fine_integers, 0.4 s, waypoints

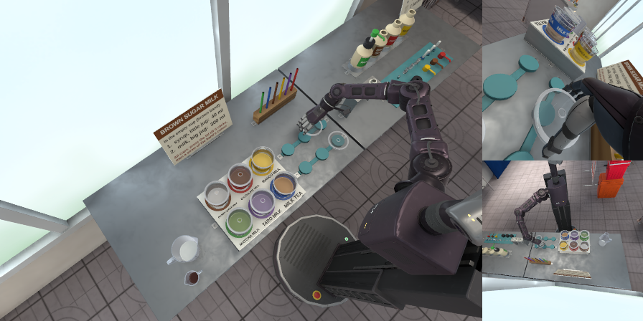R 434 -343 97, 1 -1 -100, 36 93 -1, 81, tips 8 -16 101, 21 91 103, 2 91 102, -14 85 101, -24 96 79. Base. Camera 362 353 1186, 20 -32 -93, -82 -57 2
43390,-34346,9668,5745,30809,-143,8060,809,-1576,10058,2130,9077,10340,179,9059,10191,-1366,8532,10097,-2421,9632,7945,0,0,0

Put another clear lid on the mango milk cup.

46226,-24632,14085,8883,30156,9,7917,752,-515,10391,2196,8633,10464,161,8811,10224,-1376,8113,10170,-2396,9598,7941,-10,4,1
